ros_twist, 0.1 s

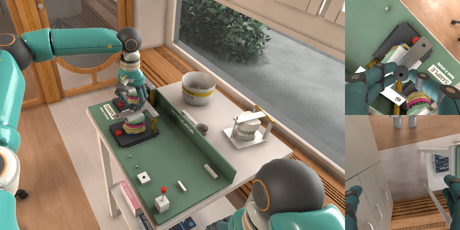R 436 -55 1081, 0 0 -100, 0 100 0, 126, tips 0 -75 146, 12 74 147, -12 74 147. L 425 529 1003, 0 0 -100, -74 67 0, 17, tips 0 17 145, 12 -16 146, -12 -17 147. Camera 238 -143 1553, 35 68 -65, 91 -40 7

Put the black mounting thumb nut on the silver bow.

right_twist: {linear: {x: 0.000, y: 0.000, z: 0.000}, angular: {x: 0.00, y: 0.00, z: 0.00}}
right_gripper: {position: 0.126}
right_thumb: {thumb_x: 0.000, thumb_y: 0.000, thumb_z: 0.000}
right_index: {index_x: 0.000, index_y: 0.000, index_z: 0.000}
right_middle: {middle_x: 0.000, middle_y: 0.000, middle_z: 0.000}
left_twist: {linear: {x: 0.000, y: 0.000, z: -0.011}, angular: {x: 0.00, y: 0.00, z: 0.00}}
left_gripper: {position: 0.002}
left_thumb: {thumb_x: 0.000, thumb_y: 0.000, thumb_z: 0.000}
left_index: {index_x: 0.000, index_y: 0.000, index_z: 0.000}
left_middle: {middle_x: 0.000, middle_y: 0.000, middle_z: 0.000}
